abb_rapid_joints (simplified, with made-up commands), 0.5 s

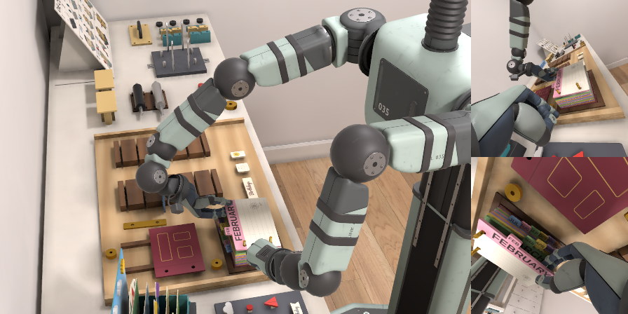R joints 84 10 1 42 -42 -91 61, 408 -206 83, -93 35 -9, -1 -27 -96, 14, tips 13 27 105, 20 52 106, 6 54 105, -8 34 54. L joints 104 -7 -10 92 -65 -1 -56, 423 13 101, -21 -32 -92, -30 92 -25, 0, tips 18 -37 68, 14 -41 105, 5 -36 63, -8 -34 56. Torso joints 814. Base. Camera 905 812 1087, -36 -71 -60, -89 45 1
T_ROB_R: MoveAbsJ [83.6,10.0,0.8,42.2,-42.1,-91.2,60.6], v10, fine, tool0;
T_ROB_R: g_MoveTo 13.8;
T_ROB_R: Set_thumb [12.7,26.7,105.0];
T_ROB_R: Set_index [19.6,52.4,105.9];
T_ROB_R: Set_middle [5.6,53.7,105.4];
T_ROB_R: Set_ring [-8.3,33.8,53.8];
T_ROB_L: MoveAbsJ [103.6,-6.7,-10.0,92.3,-64.8,-0.9,-55.7], v10, fine, tool0;
T_ROB_L: g_MoveTo 0.0;
T_ROB_L: Set_thumb [17.9,-37.1,67.8];
T_ROB_L: Set_index [14.3,-40.6,104.7];
T_ROB_L: Set_middle [5.3,-36.3,62.8];
T_ROB_L: Set_ring [-8.2,-33.9,56.1];
Set_torso [813.6];
Set_base [0.0,0.0,0.0];

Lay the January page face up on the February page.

T_ROB_R: MoveAbsJ [95.6,-1.3,-31.6,62.2,-61.0,-57.6,63.1], v300, fine, tool0;
T_ROB_R: g_MoveTo 18.5;
T_ROB_R: Set_thumb [12.7,23.7,105.0];
T_ROB_R: Set_index [19.5,54.3,105.9];
T_ROB_R: Set_middle [5.5,56.4,105.4];
T_ROB_R: Set_ring [-8.3,33.7,55.2];
T_ROB_L: MoveAbsJ [103.5,-6.6,-10.0,92.3,-64.9,-0.9,-55.8], v10, fine, tool0;
T_ROB_L: Set_thumb [18.6,-37.0,68.2];
T_ROB_L: Set_index [13.7,-40.3,104.7];
T_ROB_L: Set_middle [5.4,-36.1,63.2];
T_ROB_L: Set_ring [-8.0,-34.1,55.6];
